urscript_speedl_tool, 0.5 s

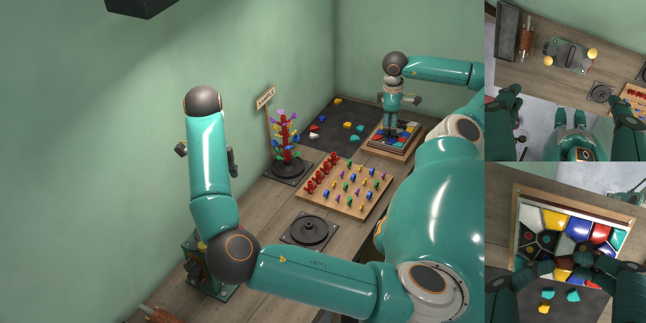R 340 1036 1356, -1 100 -1, -30 -1 -95, 23, tips 0 -22 130, 12 19 130, -12 18 130. L -143 772 842, 0 100 0, 34 0 94, 126, tips 0 75 145, 12 -74 147, -12 -74 147. Base. Camera 1080, -8 63 77, 99 13 0

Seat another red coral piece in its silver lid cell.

speedl(in_tool([0.000, 0.000, 0.002, 0.00, 0.00, 0.00]), a=5) # right
rq_move(200) # right
set_thumb([0.000, -0.017, 0.005]) # right
set_index([0.000, 0.014, 0.004]) # right
set_middle([0.000, 0.014, 0.004]) # right
speedl(in_tool([0.000, 0.000, 0.000, 0.00, 0.00, 0.00]), a=5) # left
rq_move(0) # left
set_thumb([0.000, 0.000, 0.000]) # left
set_index([0.000, 0.000, 0.000]) # left
set_middle([0.000, 0.000, 0.000]) # left
set_base([0.000, 0.000, 0.000])
